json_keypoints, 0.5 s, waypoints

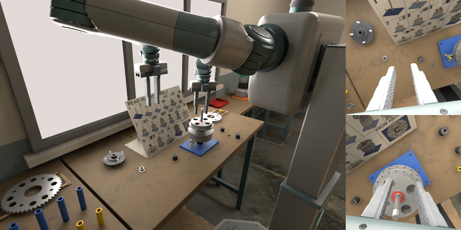R 423 26 184, 0 1 -100, -50 -87 -1, 45. L 438 320 298, 0 0 -100, -1 -100 0, 32. Base. Camera -228 752 579, 71 -58 -40, -63 -78 1
{"right": {"points": [422.2, 25.3, 304.0, 439.0, 54.2, 184.2, 406.4, -2.2, 183.7]}, "left": {"points": [437.8, 320.7, 418.0, 437.9, 294.5, 298.1, 438.3, 346.0, 297.9]}, "base": [0.0, 0.0, 0.000]}

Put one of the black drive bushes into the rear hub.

{"right": {"points": [489.7, -137.7, 190.9, 506.4, -108.8, 71.1, 473.7, -165.2, 70.7]}, "left": {"points": [438.4, 319.1, 417.8, 438.4, 293.2, 297.9, 438.8, 344.7, 297.8]}, "base": [0.1, 0.0, 0.000]}
